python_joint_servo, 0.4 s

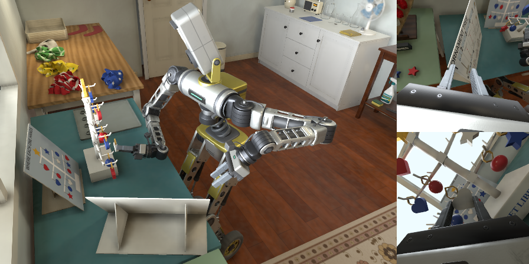R joints 19 32 -75 104 -76 -100 -35, 422 -199 143, 86 -45 25, -17 -69 -70, 45. L joints 88 120 -76 133 -65 57 153, 320 364 317, 59 -37 -72, -58 -81 -5, 36. Torso joints 377. Base. Camera 833 878 1026, -52 -62 -58, -78 63 2
right.servo_j([0.328, 0.561, -1.300, 1.823, -1.322, -1.748, -0.611])
right.gripper.move(0.045)
left.servo_j([1.544, 2.098, -1.323, 2.318, -1.133, 0.999, 2.678])
left.gripper.move(0.036)
torso.move(0.377)
base.move(0.000, 0.000, 0.000)

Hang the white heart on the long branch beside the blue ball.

right.servo_j([0.340, 0.558, -1.287, 1.802, -1.305, -1.730, -0.592])
right.gripper.move(0.040)
